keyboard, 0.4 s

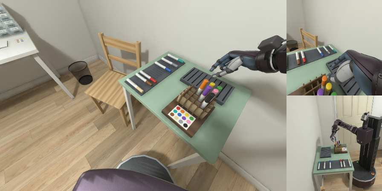R 250 237 288, -48 87 12, 21 -2 98, 11, tips 13 23 104, 13 56 106, 5 36 62, -9 34 56, -18 32 50. Base. Camera 409, 0 79 61, 100 0 0

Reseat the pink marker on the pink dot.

> d7 f10 s47 k1 q6 l1 x1
